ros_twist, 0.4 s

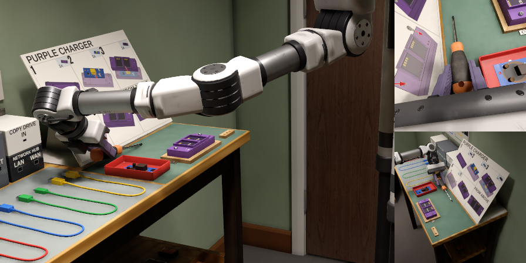R 796 91 32, -26 -67 -69, -95 31 5, 32. Camera 292 1515 518, 18 -94 -29, -98 -18 -5

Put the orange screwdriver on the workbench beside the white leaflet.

twist: {linear: {x: -0.001, y: 0.003, z: -0.019}, angular: {x: 0.00, y: -0.01, z: 0.00}}
gripper: {position: 0.047}
